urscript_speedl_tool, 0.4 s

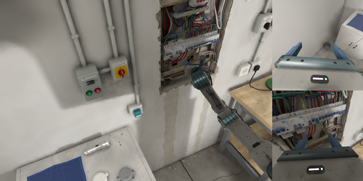R 261 642 894, 6 17 98, 100 6 -7, 74. L -264 582 -401, -74 64 18, 43 25 87, 110. Camera 1103, -6 68 73, 100 9 0

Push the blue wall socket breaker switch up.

speedl(in_tool([0.019, 0.012, 0.015, -0.02, 0.00, -0.08]), a=5) # right
rq_move(83) # right
speedl(in_tool([0.001, 0.001, 0.000, 0.00, 0.00, 0.00]), a=5) # left
rq_move(0) # left
